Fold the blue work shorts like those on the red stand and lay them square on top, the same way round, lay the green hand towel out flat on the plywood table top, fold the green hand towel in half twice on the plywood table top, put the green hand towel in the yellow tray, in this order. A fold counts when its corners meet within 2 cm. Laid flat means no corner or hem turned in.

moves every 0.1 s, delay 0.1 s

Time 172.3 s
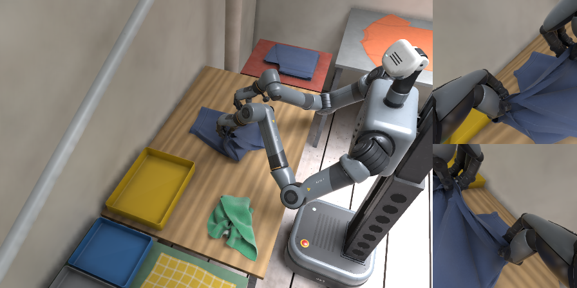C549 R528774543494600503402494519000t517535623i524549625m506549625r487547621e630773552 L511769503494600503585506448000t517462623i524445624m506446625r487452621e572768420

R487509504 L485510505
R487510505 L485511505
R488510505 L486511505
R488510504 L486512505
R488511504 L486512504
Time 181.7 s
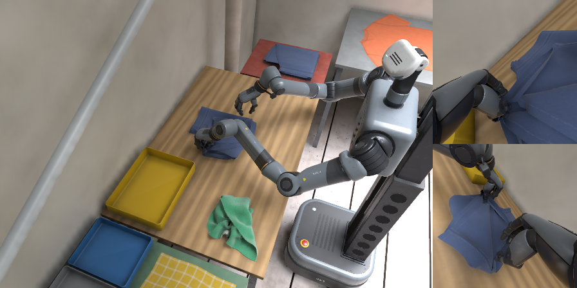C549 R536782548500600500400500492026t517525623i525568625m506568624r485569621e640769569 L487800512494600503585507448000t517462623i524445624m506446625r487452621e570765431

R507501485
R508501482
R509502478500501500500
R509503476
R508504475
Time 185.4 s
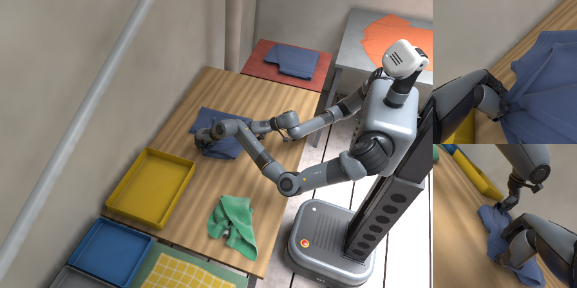C549 R539801520462592513407462497035t517521623i526572625m506573624r485573621e658784555 L487800512494600503585507448000t517462623i524445624m506446625r487452621e570765431

Ri500495500m500495500r500495500
Rt500504500i500495500m500495500r500495500
Ri500495500m500495500r500495500
Rt500503500i500495500m500495500r500495500
Rt500503500i500495500m500495500r500494500
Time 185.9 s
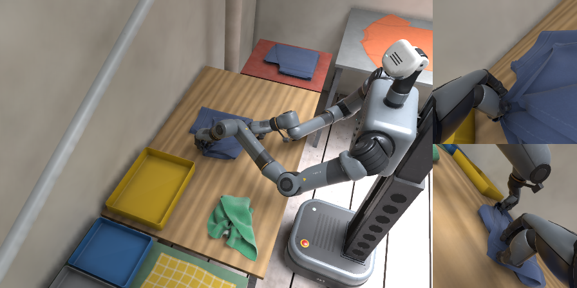C549 R539801520462592513407462497021t517527623i525565625m506565625r486565621e658784555 L487800512494600503585507448000t517462623i524445624m506446625r487452621e570765431

Rt500504500i499495500m500495500r500494500
Rt500504500i499494500m500495500r501494500
Rt500504500i499494500m500495500r501494500
Rt500504500i499494500m500495500r501494500
Rt500504500i499494500m500495500r501494500
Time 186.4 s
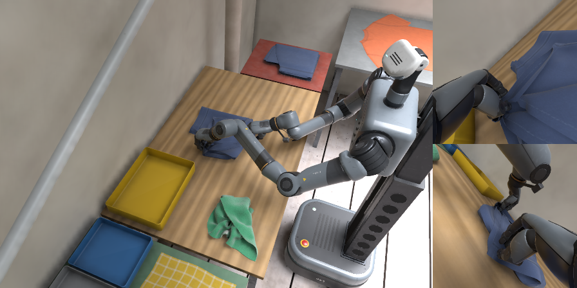C549 R539801520462592513407462497008t517532623i524557625m506557625r487556621e658784555 L487800512494600503585507448000t517462623i524445624m506446625r487452621e570765431

Rt500504500i499494499m500494500r501494499
Rt500504500i499494498m500494499
Rt500505500m500494500
Rt500505500
Rt500506500m500498500r500499500
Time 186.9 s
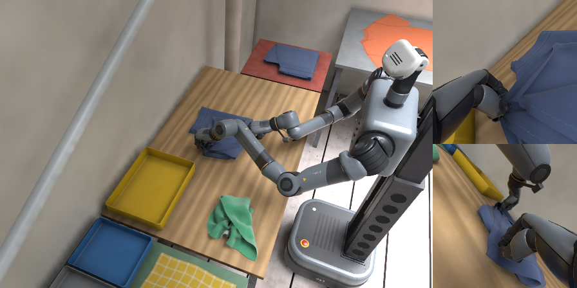C549 R539801520462592513407462497000t517537624i524549624m506549625r487548621e658784555 L487800512494600503585507448000t517462623i524445624m506446625r487452621e570765431

Rt500507499
Rt500508499
Rt501510497i500496499m500497498
Rt503524490i499487495m500493496
Rt505537480i498478489m500489493
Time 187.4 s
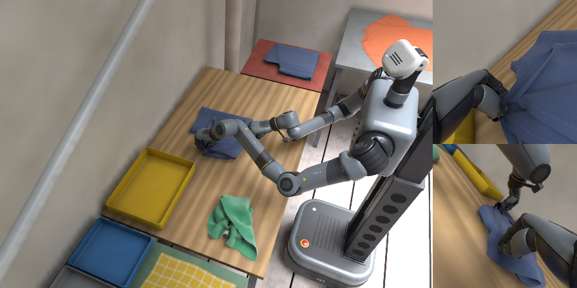C549 R539801520462592513407462497000t517540625i524552625m506548625r487548621e658784555 L487800512494600503585507448000t517462623i524445624m506446625r487452621e570765431

Rt506539477i498476487m500487492
Rt507537478
R500501500
Rt507535479i498476488
R500501500
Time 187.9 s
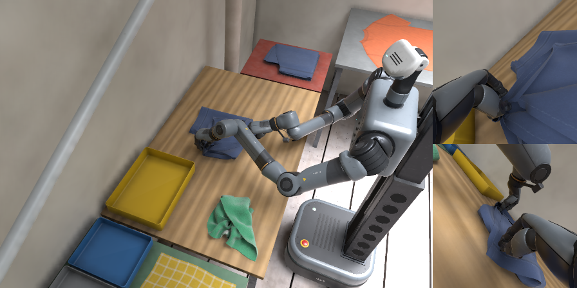C549 R539802520462592513407462497000t516545623i524551625m506548625r487548621e658784555 L487800512494600503585507448000t517462623i524445624m506446625r487452621e570765431

R500501500
R500502500
hold
R501501500
R501501500
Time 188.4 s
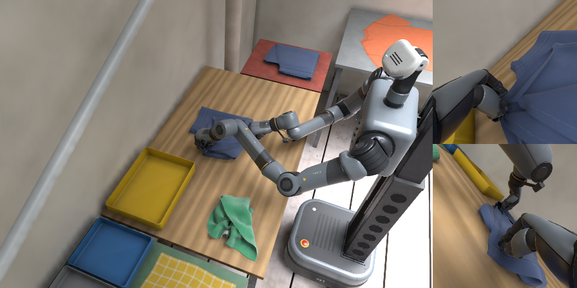C549 R539802520462592513407462497000t516545623i524551625m506548625r487548621e658784555 L487800512494600503585507448000t517462623i524445624m506446625r487452621e570765431

R500501500
R500501500
R500501500
hold
hold
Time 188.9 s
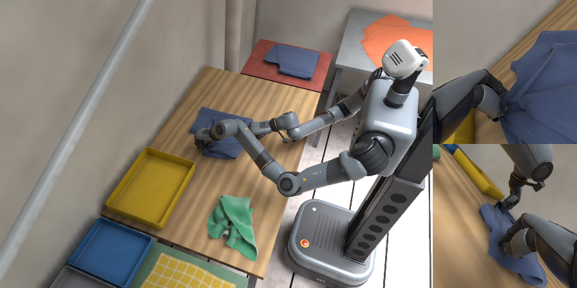C549 R539803520462592513407462497000t516545623i524551625m506548625r487548621e658784555 L487800512494600503585507448000t517462623i524445624m506446625r487452621e570765431

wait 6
R499500500499499496500
R498501501497498490500
R497501501495498485500
R497501501495499483500
R498501500497499486500
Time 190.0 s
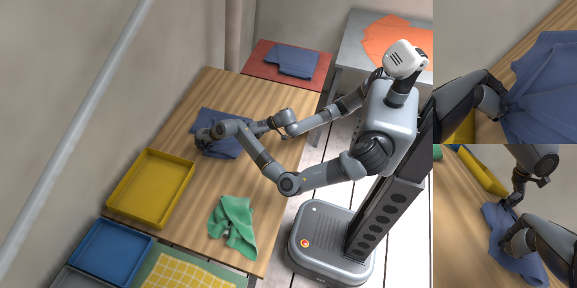C549 R539803520474596508403474497000t516545623i524551625m506548625r487548621e653782556 L487800512494600503585507448000t517462623i524445624m506446625r487452621e570765431

hold
R500502500499500498500
R501502500
R501501500
hold
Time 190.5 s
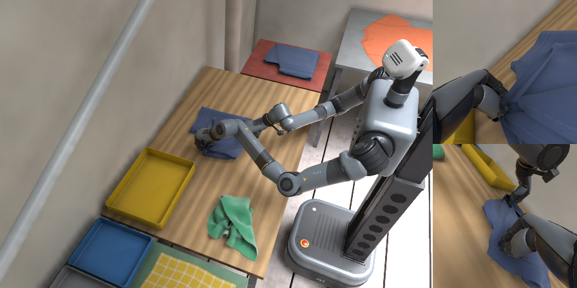C549 R539803520486599505401486497000t516545623i524551625m506548625r487547621e648780557 L487800512494600503585507448000t517462623i524445624m506446625r487452621e570765431

R501501500
R503502500
R505502500
R505501500
R505501501
R505502501
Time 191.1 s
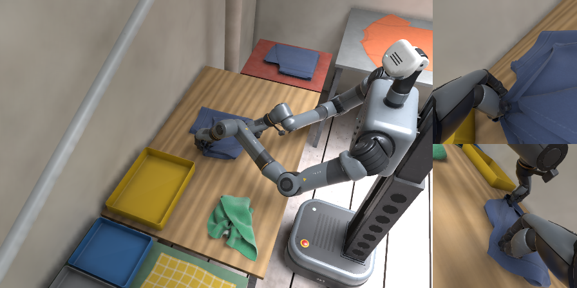C549 R541804520486599505401487497000t516545623i524551625m506548625r487547621e650781557 L487800512494600503585507448000t517462623i524445624m506446625r487452621e570765431

R505502501
R505501500
R505501500
R505502501
R505502501
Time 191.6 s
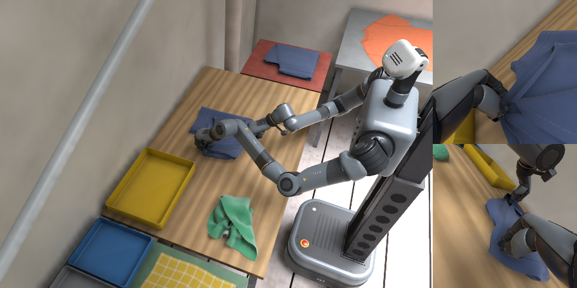C549 R543804520486599505401486497000t516545623i524551625m506548625r487547621e652781558 L487800512494600503585507448000t517462623i524445624m506446625r487452621e570765431

R506501500
R506502500
R505502501
R505502501
R505502501
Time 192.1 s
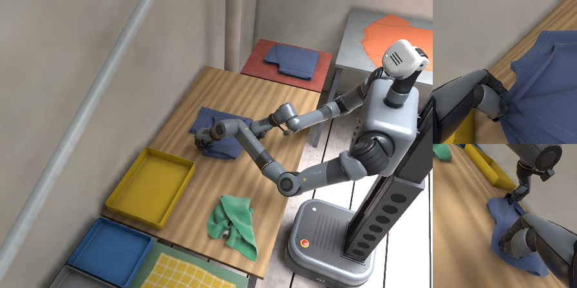C549 R546804520486599505401486497000t516546622i524551625m506548625r487547621e654782558 L487800512494600503585507448000t517462623i524445624m506446625r487452621e570765431

R506502501
R506502500
R506502500
R506503501
R505503501
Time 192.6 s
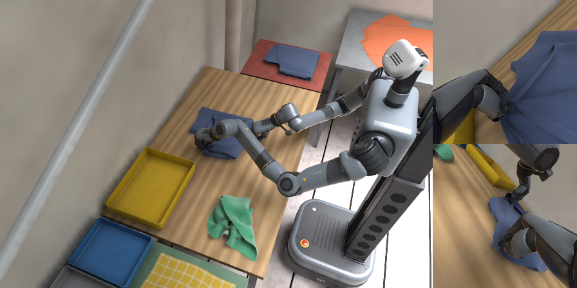C549 R548804520486599505401486496000t515546622i524551625m506549625r487547621e657782558 L487800512494600503585507448000t517462623i524446624m506446625r487452621e570765431

hold
hold
hold
R500500500t506531482i498479489m500490493r500502501
Rt503511494i500495497m500503498r499512502
R500498501t502484501i501516500m500520501r498522501
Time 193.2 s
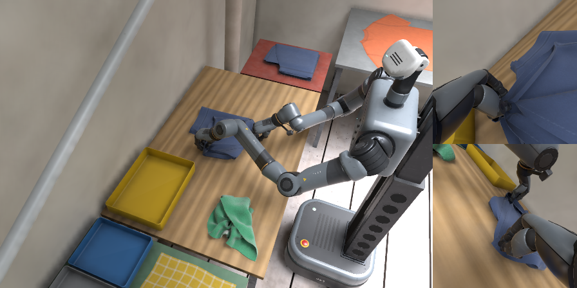C549 R550804520486599505401486496000t515546622i524551625m506549625r487548621e658782559 L487800512494600503585507448000t517462623i524446624m506446625r487452621e570765431

R500495501t501473502i502522500m500527502r498523501
R499492500499504499500t500473502i502520500m500520501r499514499
R498492500498508497500i501513500m500510499r499509499
R498493501498510496500
R499494502498511496500i500502500
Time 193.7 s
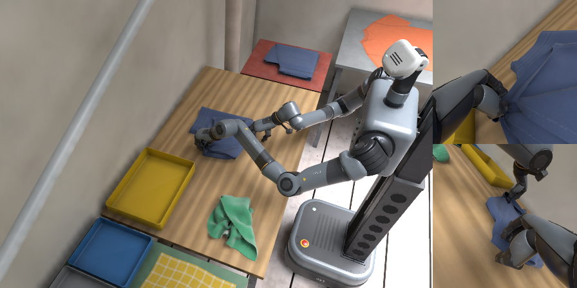C549 R549801521489599504401489503038t516520624i526574625m506575625r485573622e656783557 L487800512494600503585507448000t517462623i524445624m506446625r487452621e570765431

R499494502498512496500
R499494502498511496500
R499495502499508497500
R500497501499505498500
hold
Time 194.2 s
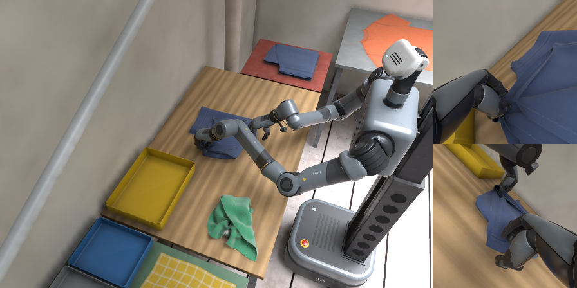C549 R549798522496600501403496522042t516518624i526576625m506576625r485576621e651783552 L487800512494600503585507448000t517462623i524445624m506446625r487452621e570765431

R500500500500501499500
hold
R500500500500500500500
R500500500t501501500i500498500r500497500
R499500500500499501500t501505499i500496499m500498499r501493500
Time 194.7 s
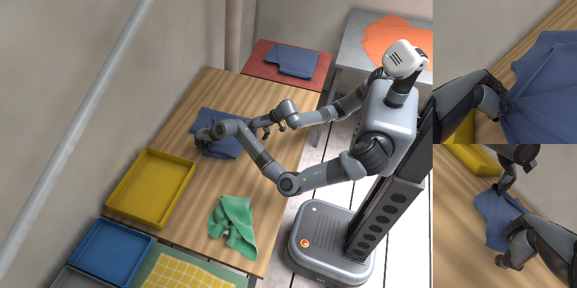C549 R549798522497600501403497524042t516518624i526576625m506576625r485576621e650783552 L487800512494600503585507448000t517462623i524445624m506446625r487452621e570765431

R498500499500498501500t500502500i500498500m500498500r500499500
R497501498500496500500t500504500i500498500r500496500
R495501497500495501500t500499500i500501500r500503500
R494502497500494501500t500499500
R495503497500493501500i500501500
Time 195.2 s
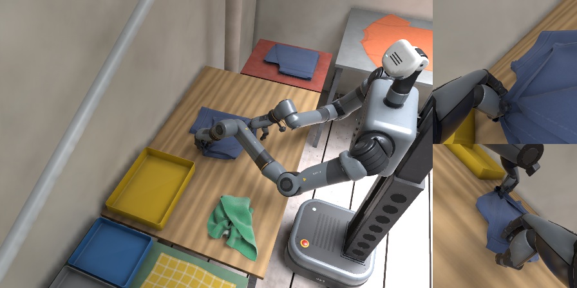C549 R547798521496600501402496518036t517521623i526573625m506574625r485572621e649783552 L487800512494600503585507448000t517462623i524445624m506446625r487452621e570765431

R496504498500494501500
R497506499500496501500
R498507500500498501500
R499506500
R499504500
